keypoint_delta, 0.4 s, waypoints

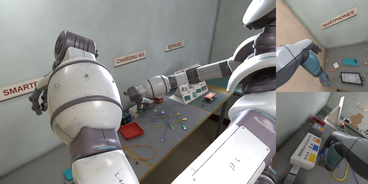R 46 785 1247, 1 100 6, 74 -4 67, 3, tips 25 42 133, 27 74 135, 9 56 79. L -267 336 539, 1 100 0, 95 0 -30, 119, tips 22 14 152, 30 -130 154, 6 -130 154. Base. Camera 825, 0 44 90, 100 0 0

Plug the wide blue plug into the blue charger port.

R498500502503500503497500497t501510496i501490495m500499500 L500500500499501498500499501 B500500500
